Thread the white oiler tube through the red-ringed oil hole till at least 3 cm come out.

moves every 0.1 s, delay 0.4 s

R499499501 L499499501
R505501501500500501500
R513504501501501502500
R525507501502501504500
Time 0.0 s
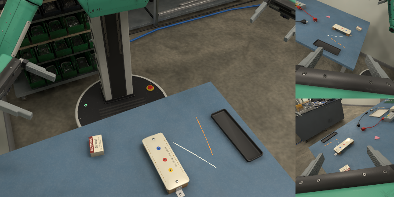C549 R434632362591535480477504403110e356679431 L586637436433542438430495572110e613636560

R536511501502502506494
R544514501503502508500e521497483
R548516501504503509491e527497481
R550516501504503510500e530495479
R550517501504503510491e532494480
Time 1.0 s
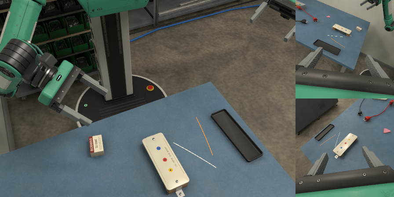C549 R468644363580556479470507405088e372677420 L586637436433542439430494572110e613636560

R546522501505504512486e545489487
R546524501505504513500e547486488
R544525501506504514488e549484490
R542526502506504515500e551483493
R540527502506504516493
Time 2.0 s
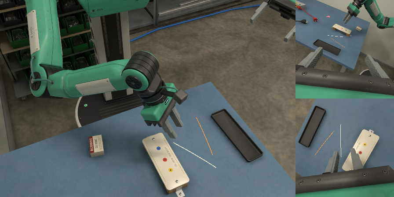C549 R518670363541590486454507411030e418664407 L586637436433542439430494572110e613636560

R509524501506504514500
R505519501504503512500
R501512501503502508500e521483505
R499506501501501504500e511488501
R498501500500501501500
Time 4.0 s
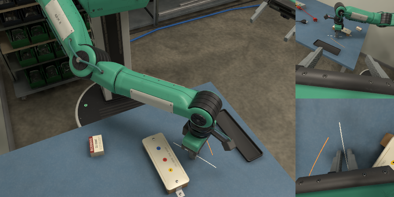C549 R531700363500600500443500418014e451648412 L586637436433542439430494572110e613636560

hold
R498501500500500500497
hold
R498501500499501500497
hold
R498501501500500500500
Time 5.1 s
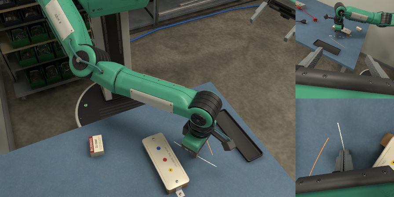C549 R531700364500600500442500418001e451648412 L586637436433542439431494572110e613636560

R498469497493498488500
R496468496492497485500
R496469494491497484500e471514493
R496472492491497484500
R495474491491497484500
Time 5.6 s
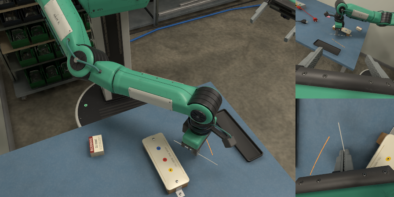C549 R531694363503600498443500418001e449648410 L587637436433542439431494572110e613636560

R493477490492497483500
R492480490491497483500
R491483490491497484500
R490485490491497484500
R490488491491497483500
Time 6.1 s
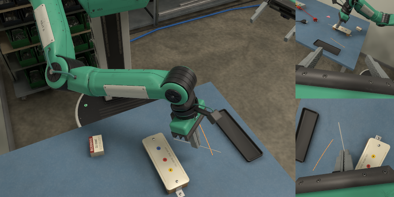C549 R530679359531593483448502415001e432655406 L587637436433542439430494572110e613636560

R489491492491497483500
R488493493491497484500
R487495494491497484500
R487499496491496483500e476526517
R486501497491496483500
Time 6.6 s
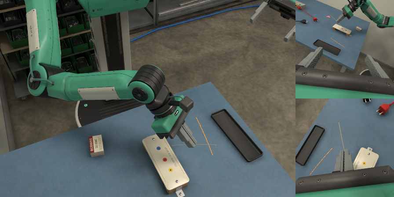C549 R526670354559576472453503412001e416664406 L586637436433542439431494572110e613636560

R486503499492497485500
R487503501493498486500
R490505502494499490500
R493505502496499494500
R496503502
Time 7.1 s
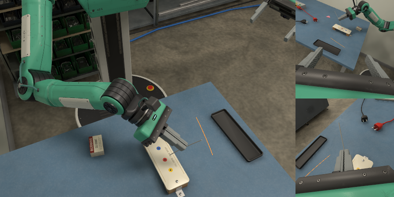C549 R519669351580550466460502409001e402676413 L586637436433542439430494572110e613636560

hold
hold
hold
hold
hold
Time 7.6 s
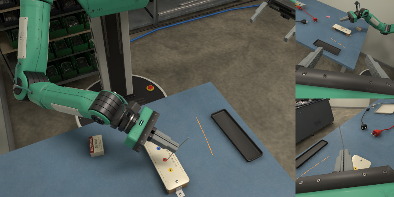C549 R515671351587534464462500408001e394683419 L586637436433542439430494572110e613636560

hold
R498498501
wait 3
R498500502
R497501504
R496502504
R497502502
R497503501
R498503501
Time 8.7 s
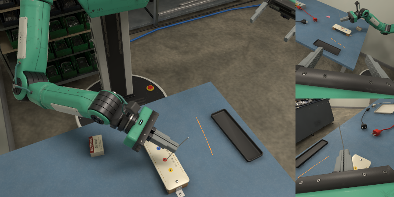C549 R515671351587534464462500408001e394683420 L586637436433542439430494572110e613636560

R498503502
R498503502
R497502501
hold
hold
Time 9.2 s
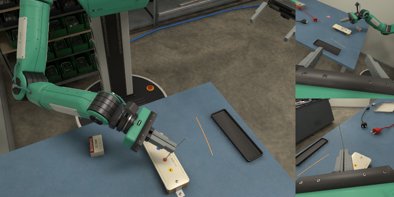C549 R514673352587534464462500408001e393684421 L586637436433542439430494572110e613636560

hold
R499502501501500501500
R499505501501500503500
R499507501501500504500
R498508501502500504500
R497509501502500503500
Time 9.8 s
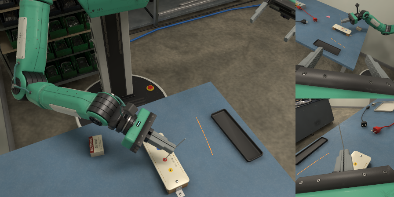C549 R513674352587534464462500408001e392684421 L586637436433542439430494572110e613636560

R496510501502500503500
R496510501501500503500
R496509502501500503500
R495509502
R495508502
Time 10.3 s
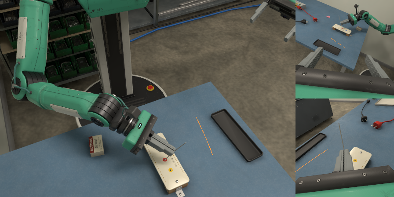C549 R513678352585540465462500408001e393684420 L586637436433542439430494572110e613636560

R495507502
R496505501
hold
hold
R498499501
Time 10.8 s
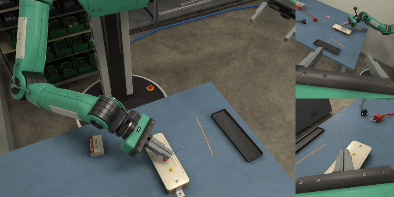C549 R511684353583544466462500408001e391684421 L586637436433542439430494572110e613636560

hold
hold
hold
R499499501500500500529
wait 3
R496497502500500500506
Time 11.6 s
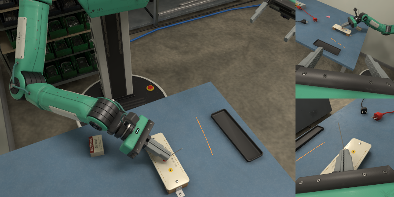C549 R510685353583544466462500408001e390685422 L586637436433542439430494572110e613636560

R490494504500500501500
R481489507501500502534
R475482511501500503500
R471477513502500504540
R470472513502500504536
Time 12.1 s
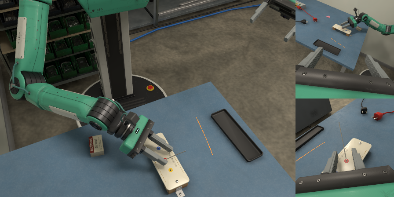C549 R510685354583544466462500408036e390685422 L586637436433542439430494572110e613636560

R472469511502500504519
R476470510501500504500
R482474508501500503500
R487481506501500502500
R492488504
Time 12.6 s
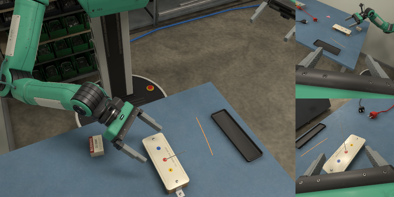C549 R498676359580550467462500408106e379681421 L586637436433542439430494572110e613636560

hold
hold
hold
hold
hold
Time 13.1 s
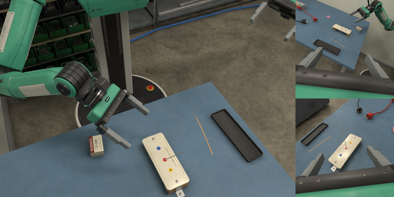C549 R489664362577554467461500408110e373676418 L586637436433542439431494572110e613636560

hold
hold
hold
hold
hold
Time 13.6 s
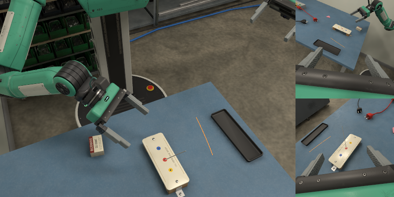C549 R489664362577554468462500408110e373675418 L586637436433542439430494572110e613636560

hold
hold
hold
hold
hold
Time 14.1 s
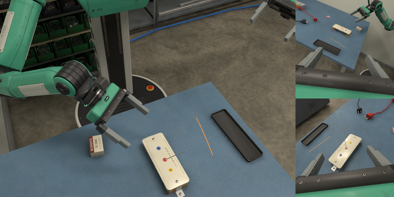C549 R489664362577554468462500408110e373675418 L586637436433542439431494572110e613636560

done
